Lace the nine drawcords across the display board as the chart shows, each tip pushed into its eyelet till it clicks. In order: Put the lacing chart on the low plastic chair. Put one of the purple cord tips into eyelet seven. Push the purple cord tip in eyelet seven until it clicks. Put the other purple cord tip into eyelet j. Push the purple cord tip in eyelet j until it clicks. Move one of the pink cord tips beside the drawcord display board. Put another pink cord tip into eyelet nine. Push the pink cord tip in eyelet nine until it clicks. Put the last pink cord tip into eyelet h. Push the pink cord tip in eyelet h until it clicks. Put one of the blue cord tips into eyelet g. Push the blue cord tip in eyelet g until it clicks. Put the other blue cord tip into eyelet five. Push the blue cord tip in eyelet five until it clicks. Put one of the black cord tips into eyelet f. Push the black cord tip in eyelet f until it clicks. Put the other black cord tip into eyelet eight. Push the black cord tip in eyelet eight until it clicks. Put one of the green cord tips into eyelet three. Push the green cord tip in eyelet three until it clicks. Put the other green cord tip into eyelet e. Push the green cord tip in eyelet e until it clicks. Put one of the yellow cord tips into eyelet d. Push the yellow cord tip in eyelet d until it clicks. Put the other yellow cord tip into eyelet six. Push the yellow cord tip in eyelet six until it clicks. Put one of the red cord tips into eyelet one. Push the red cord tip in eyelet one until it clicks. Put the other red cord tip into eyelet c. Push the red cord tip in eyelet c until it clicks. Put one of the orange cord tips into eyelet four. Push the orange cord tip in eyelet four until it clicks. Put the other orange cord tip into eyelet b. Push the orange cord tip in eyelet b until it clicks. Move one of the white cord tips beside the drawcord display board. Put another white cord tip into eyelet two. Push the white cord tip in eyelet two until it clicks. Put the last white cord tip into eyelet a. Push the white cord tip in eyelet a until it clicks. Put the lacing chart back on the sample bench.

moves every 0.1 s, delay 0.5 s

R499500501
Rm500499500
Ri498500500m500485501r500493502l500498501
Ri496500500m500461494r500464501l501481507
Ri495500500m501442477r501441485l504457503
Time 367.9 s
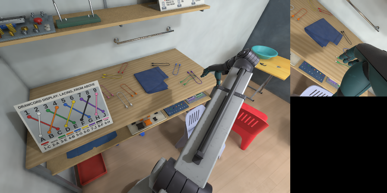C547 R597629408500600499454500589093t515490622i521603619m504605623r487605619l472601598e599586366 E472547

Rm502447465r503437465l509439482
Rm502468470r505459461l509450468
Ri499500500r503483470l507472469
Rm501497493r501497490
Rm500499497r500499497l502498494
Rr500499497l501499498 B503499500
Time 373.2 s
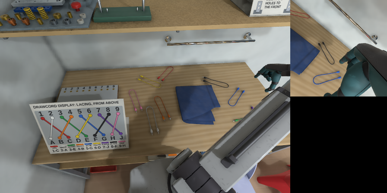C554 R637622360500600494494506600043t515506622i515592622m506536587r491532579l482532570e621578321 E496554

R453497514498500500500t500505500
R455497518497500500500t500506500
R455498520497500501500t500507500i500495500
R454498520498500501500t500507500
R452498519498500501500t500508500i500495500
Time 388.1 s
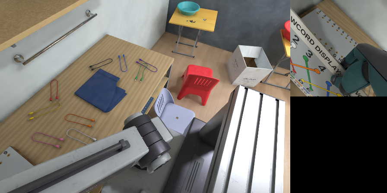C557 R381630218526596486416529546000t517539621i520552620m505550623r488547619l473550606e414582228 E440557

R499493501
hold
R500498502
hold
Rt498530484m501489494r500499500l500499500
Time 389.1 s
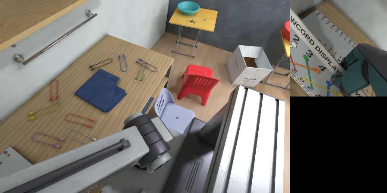C557 R381626218526596486416529546000t517539621i520552620m504549622r488547619l473549606e414578228 E440557

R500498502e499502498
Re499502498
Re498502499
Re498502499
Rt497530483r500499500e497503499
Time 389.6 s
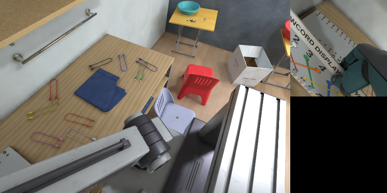C557 R381624218526596486416529546000t516539622i520552620m502549622r487547619l473549606e413577228 E440557

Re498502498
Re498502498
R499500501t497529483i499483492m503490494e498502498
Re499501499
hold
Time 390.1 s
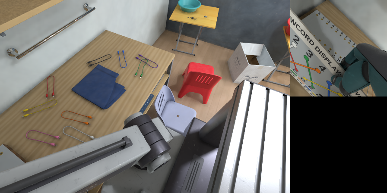C557 R386616219526596486416529546000t516539622i520552620m502549622r487547619l473549606e418571229 E440557

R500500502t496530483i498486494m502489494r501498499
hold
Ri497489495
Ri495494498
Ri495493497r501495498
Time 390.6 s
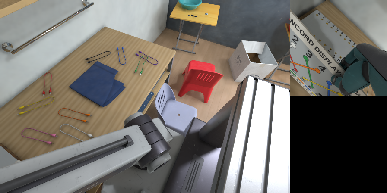C557 R380606217526596486416529546000t516539622i522551620m503550622r487548620l473549606e411561227 E440557

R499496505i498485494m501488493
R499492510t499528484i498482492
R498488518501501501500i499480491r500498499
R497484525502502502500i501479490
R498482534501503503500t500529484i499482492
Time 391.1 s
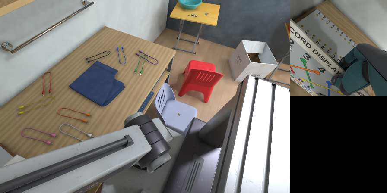C557 R380605217526596486416530546000t514539621i522553621m504550623r487549620l473549606e411561227 E440557

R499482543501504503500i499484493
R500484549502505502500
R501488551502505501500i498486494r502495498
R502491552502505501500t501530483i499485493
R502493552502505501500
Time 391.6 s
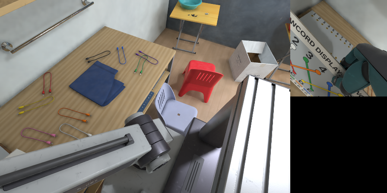C557 R379599225523596487417527548000t513539622i521551620m505550623r487549620l473549606e412556235 E440557

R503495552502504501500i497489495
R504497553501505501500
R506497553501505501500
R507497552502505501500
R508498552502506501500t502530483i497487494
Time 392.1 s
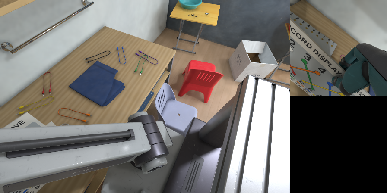C557 R380593252519597487421523556000t513538622i523551620m505550623r487549620l473549606e414552255 E440557

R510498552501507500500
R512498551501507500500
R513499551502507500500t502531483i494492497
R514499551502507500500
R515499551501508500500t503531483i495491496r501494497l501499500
